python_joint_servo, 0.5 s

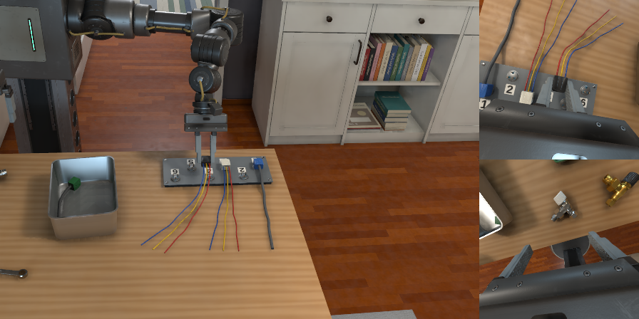R joints 142 -12 -130 98 -31 44 -155, 455 39 182, 0 0 -100, 0 -100 0, 110. L joints -23 90 30 111 -69 -10 113, 467 584 78, 50 3 -87, 8 -100 1, 25. Torso joints 610. Camera 1601 540 913, -80 9 -59, 6 100 8
right.servo_j([2.475, -0.206, -2.271, 1.709, -0.535, 0.762, -2.704])
right.gripper.move(0.110)
left.servo_j([-0.403, 1.578, 0.519, 1.929, -1.197, -0.168, 1.980])
left.gripper.move(0.025)
torso.move(0.610)

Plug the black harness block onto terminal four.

left.servo_j([-0.428, 1.539, 0.476, 1.885, -1.131, -0.203, 1.899])
left.gripper.move(0.000)
